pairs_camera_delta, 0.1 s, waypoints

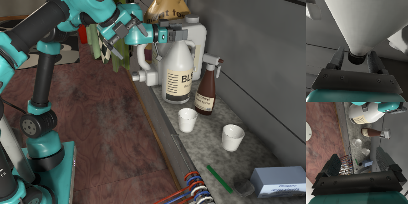R -70 -186 701, 49 47 74, 75 -66 -7, 94. L 114 -281 888, 98 -11 17, -20 -58 79, 64. Camera 609, 1 -81 -59

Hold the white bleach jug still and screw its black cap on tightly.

R: position x=+0 y=-1 z=+0 rotation rx=-0.1 ry=-0.1 rz=+0.1 | L: position x=+0 y=+0 z=+0 rotation rx=-0.3 ry=-0.6 rz=+0.4 grip=-4
